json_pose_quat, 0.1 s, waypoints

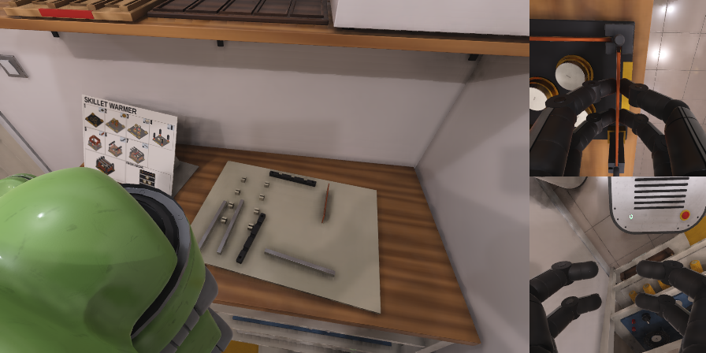R 172 -189 768, 1 0 -100, 0 100 0, 34, tips 19 -25 130, 18 25 131, -18 25 131, -18 -25 130. L 28 654 953, 0 0 -100, -86 -51 0, 0, tips 19 6 146, 18 -7 146, -18 -6 146, -18 6 146. Base. Head 39 46. Camera 92 53 1599, 54 44 -72, 63 -77 0
{"right": {"position": [0.172, -0.189, 0.768], "rotation": [0.003, 0.000, 1.000, -0.002], "gripper": 0.034, "thumb": [0.019, -0.025, 0.130], "index": [0.018, 0.025, 0.131], "middle": [-0.018, 0.025, 0.131], "ring": [-0.018, -0.025, 0.130]}, "left": {"position": [0.028, 0.654, 0.953], "rotation": [0.000, 0.868, -0.497, -0.002], "gripper": 0.000, "thumb": [0.019, 0.006, 0.146], "index": [0.018, -0.007, 0.146], "middle": [-0.018, -0.006, 0.146], "ring": [-0.018, 0.006, 0.146]}, "base": [0.000, 0.000, 0.000], "head": [0.684, 0.800]}

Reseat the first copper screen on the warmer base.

{"right": {"position": [0.172, -0.190, 0.768], "rotation": [0.003, -0.001, 1.000, -0.001], "index": [0.018, 0.025, 0.130]}, "left": {"position": [0.028, 0.654, 0.956], "rotation": [-0.003, 0.868, -0.497, -0.010], "thumb": [0.019, -0.007, 0.139], "index": [0.018, 0.011, 0.137], "middle": [-0.018, 0.012, 0.137], "ring": [-0.018, -0.009, 0.138]}, "base": [0.001, 0.000, 0.001], "head": [0.682, 0.800]}
